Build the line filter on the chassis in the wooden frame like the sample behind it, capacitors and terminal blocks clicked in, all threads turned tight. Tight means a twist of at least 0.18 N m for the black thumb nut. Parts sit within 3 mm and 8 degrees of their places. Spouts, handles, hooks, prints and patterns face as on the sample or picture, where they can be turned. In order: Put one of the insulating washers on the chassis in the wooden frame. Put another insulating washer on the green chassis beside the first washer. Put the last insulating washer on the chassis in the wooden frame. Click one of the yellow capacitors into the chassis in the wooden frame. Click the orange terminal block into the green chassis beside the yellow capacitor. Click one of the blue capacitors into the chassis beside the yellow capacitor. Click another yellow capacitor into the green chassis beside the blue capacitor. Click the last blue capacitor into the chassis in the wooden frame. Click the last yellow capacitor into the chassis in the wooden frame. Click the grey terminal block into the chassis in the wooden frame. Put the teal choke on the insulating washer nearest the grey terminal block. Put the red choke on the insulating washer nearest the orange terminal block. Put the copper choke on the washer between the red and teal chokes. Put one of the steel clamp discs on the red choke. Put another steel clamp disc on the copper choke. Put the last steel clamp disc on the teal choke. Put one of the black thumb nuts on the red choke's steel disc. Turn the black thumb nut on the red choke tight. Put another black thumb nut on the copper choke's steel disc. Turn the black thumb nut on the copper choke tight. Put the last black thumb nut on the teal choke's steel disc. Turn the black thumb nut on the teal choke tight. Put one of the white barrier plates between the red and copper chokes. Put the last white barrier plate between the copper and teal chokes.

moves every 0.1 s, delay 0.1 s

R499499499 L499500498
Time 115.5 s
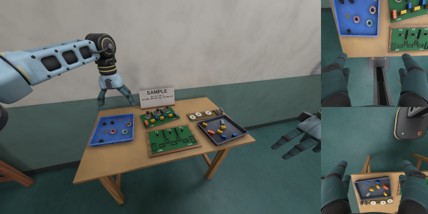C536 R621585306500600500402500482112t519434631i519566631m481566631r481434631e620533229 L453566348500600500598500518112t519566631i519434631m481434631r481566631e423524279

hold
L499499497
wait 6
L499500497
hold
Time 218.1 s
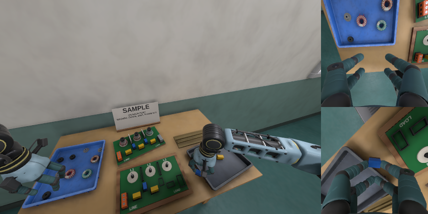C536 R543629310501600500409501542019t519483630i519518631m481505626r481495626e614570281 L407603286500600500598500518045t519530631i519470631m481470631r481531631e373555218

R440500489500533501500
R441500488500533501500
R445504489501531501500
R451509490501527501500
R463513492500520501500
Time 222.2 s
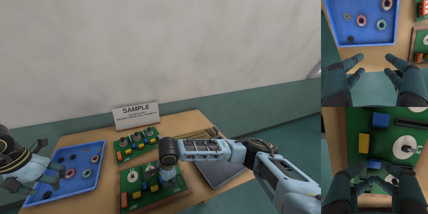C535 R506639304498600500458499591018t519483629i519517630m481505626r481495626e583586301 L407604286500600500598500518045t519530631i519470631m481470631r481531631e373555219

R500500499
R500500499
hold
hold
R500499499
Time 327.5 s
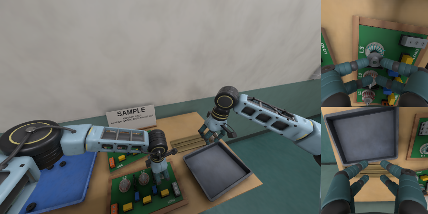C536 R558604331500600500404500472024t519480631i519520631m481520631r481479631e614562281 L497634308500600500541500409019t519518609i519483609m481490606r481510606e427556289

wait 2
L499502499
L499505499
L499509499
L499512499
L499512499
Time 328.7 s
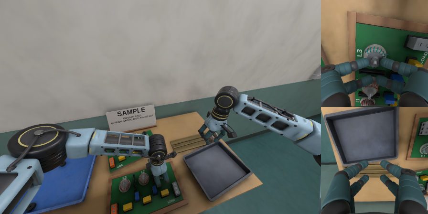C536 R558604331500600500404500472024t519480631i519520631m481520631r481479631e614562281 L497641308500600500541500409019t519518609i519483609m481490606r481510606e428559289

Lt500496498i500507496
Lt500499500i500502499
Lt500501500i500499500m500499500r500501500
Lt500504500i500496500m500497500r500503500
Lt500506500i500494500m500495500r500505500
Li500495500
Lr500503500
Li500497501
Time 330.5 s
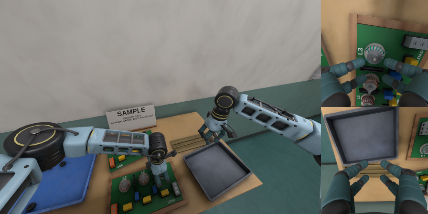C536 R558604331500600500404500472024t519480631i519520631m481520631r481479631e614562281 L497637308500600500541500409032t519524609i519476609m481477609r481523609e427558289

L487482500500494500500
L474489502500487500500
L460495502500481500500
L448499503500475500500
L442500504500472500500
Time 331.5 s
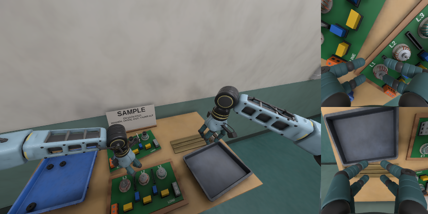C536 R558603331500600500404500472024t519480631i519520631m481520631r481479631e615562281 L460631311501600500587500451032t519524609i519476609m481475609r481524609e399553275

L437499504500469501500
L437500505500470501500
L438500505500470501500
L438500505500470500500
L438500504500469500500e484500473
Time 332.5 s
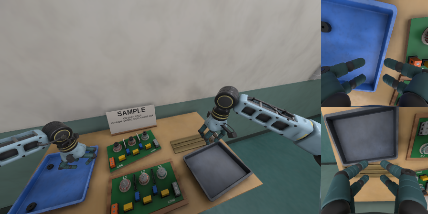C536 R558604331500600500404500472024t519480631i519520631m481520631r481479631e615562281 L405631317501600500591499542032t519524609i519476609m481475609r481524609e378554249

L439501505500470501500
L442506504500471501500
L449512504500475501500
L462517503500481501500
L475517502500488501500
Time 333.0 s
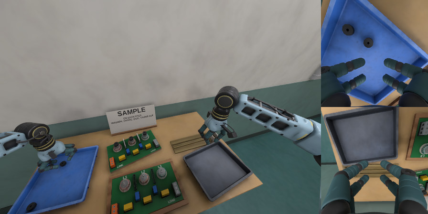C536 R558603331500600500404500472024t519480631i519520631m481520631r481479631e615562281 L379634319501600500565500576032t519524609i519476609m481475609r481524609e377556245

L488512501501493501500
hold
hold
L500500499
hold
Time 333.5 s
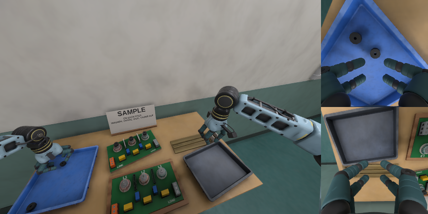C536 R558603331500600500404500472024t519480631i519520631m481520631r481479631e615562281 L375638320500600500558500582032t519524609i519476609m481475609r481524609e377558247

L500501499500501500500
L501507499500502500500e501499506
L502515499500503500500
L501519500500503500500
L501520500
L501517500
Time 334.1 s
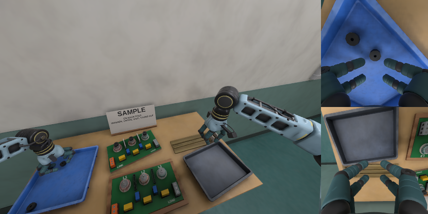C536 R558604331500600500404500472024t519480631i519520631m481520631r481479631e615562281 L375642319500600500560500580032t519524609i519476609m481475609r481524609e378558248

L501513499500501500500
L501508499
L500505499
hold
L500501499
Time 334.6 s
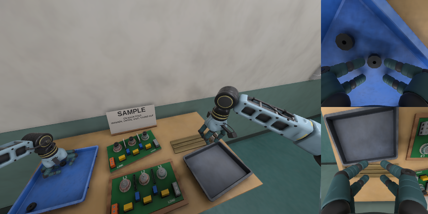C536 R558604331500600500404500472024t519480631i519520631m481520631r481479631e615562281 L375648320500600500561500579032t519524609i519476609m481475609r481524609e379561250

hold
Lt500490500i500510500m500511500r500490500
Lt500498500i500503499m500503499r500497499
Lt500497500i500504499m500504500r500496500
Li500500499m500505500r500495500
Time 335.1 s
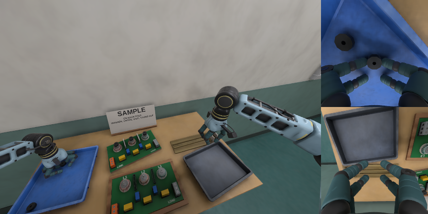C536 R558604331500600500404500472024t519480631i519520631m481520631r481479631e615562281 L375649320500600500561500579024t519520609i519480609m481480609r481519609e379561250

Lt500499500m500504500r500495500
Lm500505500r500495500
Lt500498499i500503499m500501499r500499499
Lt500496498i500506497m500503497r500497497
Lt500494497i500509495m500505496r500495496
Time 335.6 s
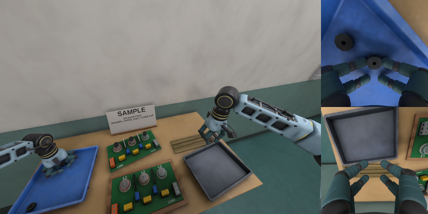C536 R558604331500600500404500472024t519480631i519520631m481520631r481479631e615562281 L375649320500600500561500579022t519519609i519480609m481485608r481514608e379561250

Lt500495497r500495496
Lt500494498i500509496m500505498r500495498
Lt500494497r500497499
hold
Li500509495
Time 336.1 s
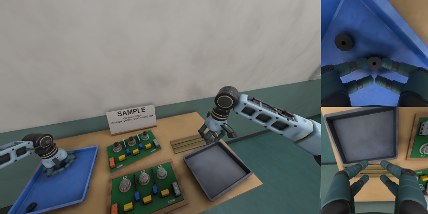C536 R558604331500600500404500472024t519480631i519520631m481520631r481479631e615562281 L375649320500600500561500579020t519517609i519482609m481491605r481508605e379561250

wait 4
L501499499
L502499499
hold
hold
hold
L500495499
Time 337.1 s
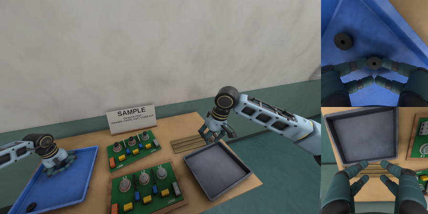C536 R558604331500600500404500472024t519480631i519520631m481520631r481479631e615562281 L375648320500600500561500579020t519517608i519482609m481492604r481508604e379561250

L501489499500499500500
L506479498500496500500
L513471496500491500500
L525465494500483500500
L537465492500474500500
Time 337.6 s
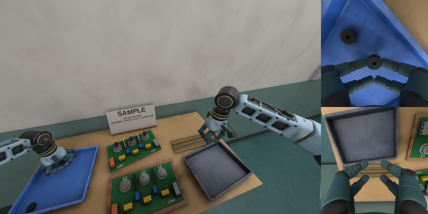C536 R558604331500600500404500472024t519480631i519520631m481520631r481479631e615562281 L377642319500600500558500582020t519517608i519482609m481492604r481508604e378559248

L548471489500466500500
L555480488500461500500
L559489487499458499500e502492504
L561495487499457499500
L561499486499456499500
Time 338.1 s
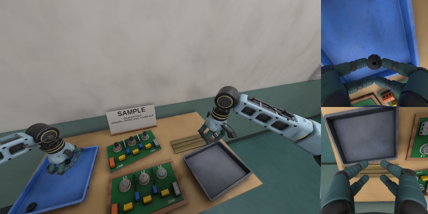C536 R558604331500600500404500472024t519480631i519520631m481520631r481479631e615562281 L397631315499600501511499599020t519517608i519482609m481492604r481508604e376554244

L561500486500456499500
L561500486500457499500
L561500486500457499500
L561500486499457499500
L561501487500457499500e518496532
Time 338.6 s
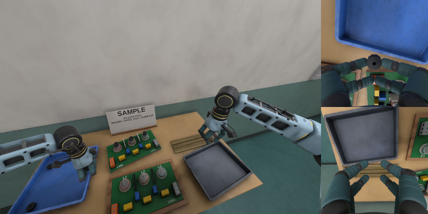C536 R558603331500600500404500472024t519480631i519520631m481520631r481479631e615562281 L424631310499600501447499585020t519517608i519482609m481492604r481508604e379553251

L561501487500457499500
L560501487500457499500
L556503487500460498500
L550505488500465498500
L538508490500473499500t500495498i500510494
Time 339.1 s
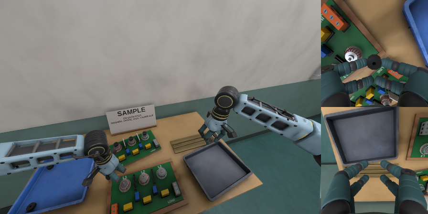C536 R558604331500600500404500472024t519480631i519520631m481520631r481479631e615562281 L450631304499600501407499536020t519517608i519482609m481492604r481508604e388552265

L525508493500482499500
L513506496500490499500
hold
hold
hold
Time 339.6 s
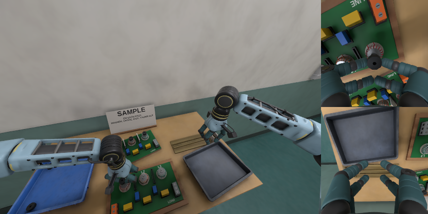C536 R558604331500600500404500472024t519480631i519520631m481520631r481479631e615562281 L461634302500600500400500509020t519518609i519482609m481492604r481508604e394554272

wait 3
L499500499
hold
hold
L498502499500493500500
L497503499500486500500
L497505499500487500500
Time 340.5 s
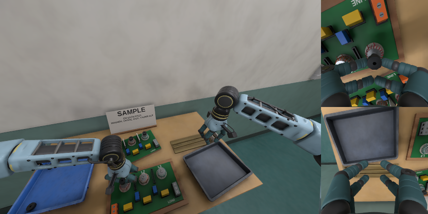C536 R558604331500600500404500472024t519480631i519520631m481520631r481479631e615562281 L460634302500600500400500505020t519518609i519482609m481492604r481508604e394554272

L498506499e501500501
L499507499
L500506500
hold
hold
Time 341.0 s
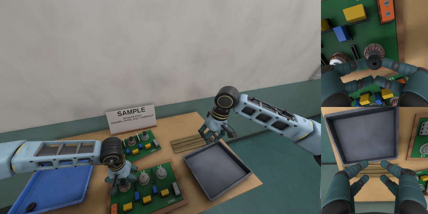C536 R558604331500600500404500472024t519480631i519520631m481520631r481479631e614562281 L460637302500600500400500496019t519518609i519482609m481492604r481508604e394555272

hold
L503500498500524500500
L507501497500549500500
L509501495500567500500
L509501493500571500500e507496506
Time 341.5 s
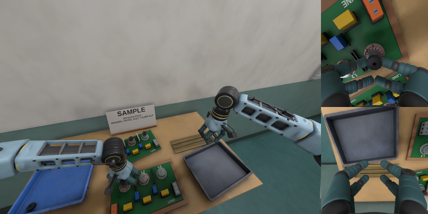C536 R558604331500600500404500472024t519480631i519520631m481520631r481479631e614562281 L461637302500600500405500531019t519518609i519482609m481492604r481508604e395555273

L507500491500573500500e506494505
L505500490500573499500e505495503
L503501489500573499500e502496501
L501501488500572499500e501496500
L498501488500572500500e499495499
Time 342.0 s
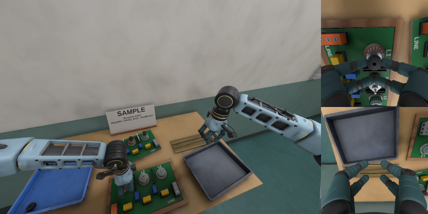C536 R558603331500600500404500472024t519480631i519520631m481520631r481479631e614562281 L464637298500600500485500599019t519518609i519482609m481492604r481508604e397553275

L496501489500572500500e496496497
L494501490500573499500e494495495
L492500491500573499500e494494494
L490500493500573500500e494493494
L489501495500572500500e495495494
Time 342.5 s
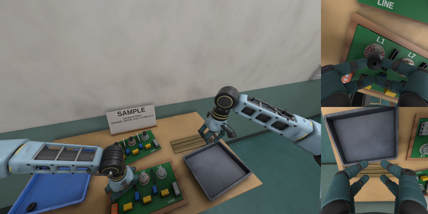C536 R558604331500600500404500472024t519480631i519520631m481520631r481479631e614562281 L463638294500600500582500557019t519518609i519482609m481492604r481508604e396551274

L489501498500572500500e494494494
L488501500500572500500e495495494
L489500503500573500500e496495495
L490501505500573500500e497496496
L492501507500573500500e499496498
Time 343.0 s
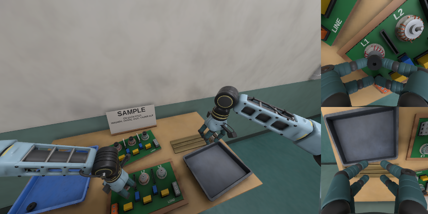C536 R558604331500600500404500472024t519480631i519520631m481520631r481479631e615562281 L458637294500600501588500452019t519517609i519482609m481492604r481508604e394548271

L493501508500572500500e500496499
L495500509500572501500
L498500510500572501500
L500501510500573501500
L503501510500573500500
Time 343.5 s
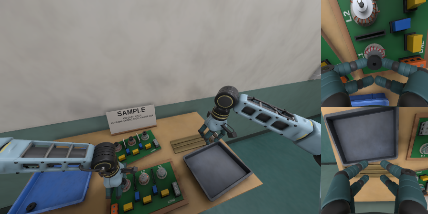C536 R558603331500600500404500472024t519480631i519520631m481520631r481479631e615562281 L456637297500600500496500400019t519518609i519482609m481492604r481508604e394546270

L505501509500573500500t500494497e509498508
L506501507500568500500t500496498i500507496e509497508
L505501504500548500500t500499499i500503499
Lt500501500i500499500m500499500r500501500
L501500499501508500500t500503500i500497500m500497500r500503500
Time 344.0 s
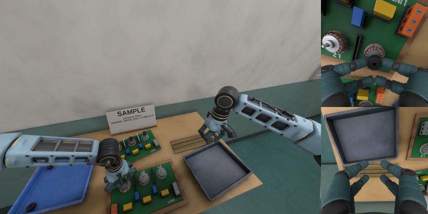C536 R558604331500600500404500472024t519480631i519520631m481520631r481479631e614562281 L458638301500600499416500445020t519518609i519482609m481492604r481508604e396546273

L500500499t500505500i500495500m500494500r500506500
Lt500506501i500494501m500489503r500512503
Lt500503500m500489503r500511503
Li500499500m500491503r500509503
Lt500499500i500501500m500495503
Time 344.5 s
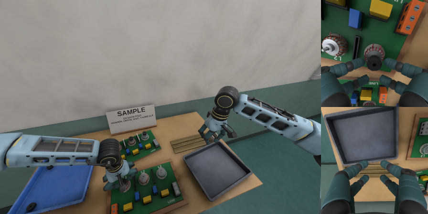C536 R558604331500600500404500472024t519480631i519520631m481520631r481479631e615562281 L458638301500600500414500448032t519524609i519475610m481481607r481519607e397546273

Lm500497502r500503502
hold
hold
L496499497500475500500
L493499494500450500500
L492499491500433500500e494501494
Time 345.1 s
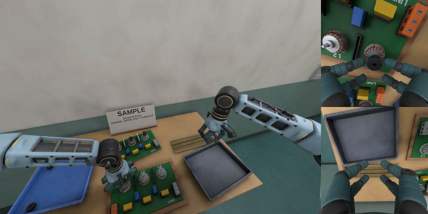C536 R558604331500600500404500472024t519480631i519520631m481520631r481479631e614562281 L457638301500600500424500436030t519523609i519477609m481477609r481523609e396546273

L494500489500428500500e495500495
L497500488500427500500
L500500488500427500500
L502500488500427500500
L504500488500427500500e499503500
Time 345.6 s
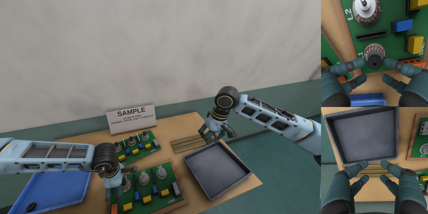C536 R558604331500600500404500472024t519480631i519520631m481520631r481479631e615562281 L456638296500600500522500403030t519523609i519477609m481477609r481523609e394546270

L506500490500427500500e501504502
L509500492500427500500e503503504
L510500494500427500500e504505505
L511499496500427500500e505505506
L511499499500427500500e507506507
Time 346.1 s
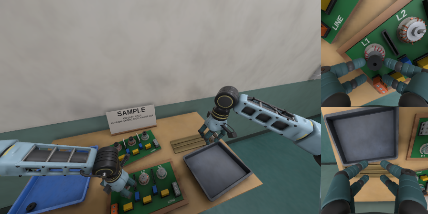C536 R558604331500600500404500472024t519480631i519520631m481520631r481479631e615562281 L459638293500600500597500478030t519523609i519477609m481477609r481523609e394548271

L511500501500427500500e506507507
L510500504501427500500e507507507
L509500506501427500500e505506506
L507500508501427500500e504505505
L505499509500427500500e503505504
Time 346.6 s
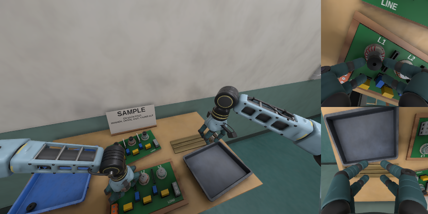C536 R558604331500600500404500472024t519480631i519520631m481520631r481479631e615563281 L464638295500600500563500578030t519523609i519477609m481477609r481523609e397551274

L502500509500427500500e503507503
L500500511500427500500e502506502
L497500510501427500500
L495499510501427500500
L492499508501427500500
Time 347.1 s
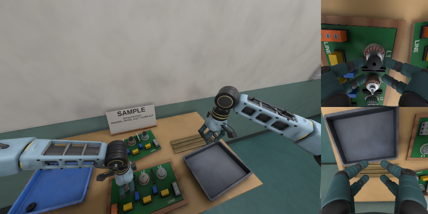C536 R558604331500600500404500472024t519480631i519520631m481520631r481479631e615562281 L464638299500600500457500590030t519523609i519477609m481477609r481523609e398553275

L490500506500427499500e494503495
L489500504500427499500
L489500502500431500500t500495500i500505500m500505500r500495500
L493500500500452500500
L496499499500476500500t500495500i500505500m500505500r500495500
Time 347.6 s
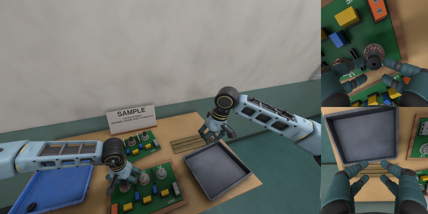C536 R558604331500600500404500472024t519480631i519520631m481520631r481479631e615563281 L460638302500600500400500504026t519521609i519479609m481479609r481521609e395555273

Lt500497500m500505500r500495500
Lt500501500i500500499m500505500r500495500
L500500499t500498498i500504497m500502498r500498498
Lt500495496i500508495m500504496r500496496
Lt500493496i500511494m500506495r500494495
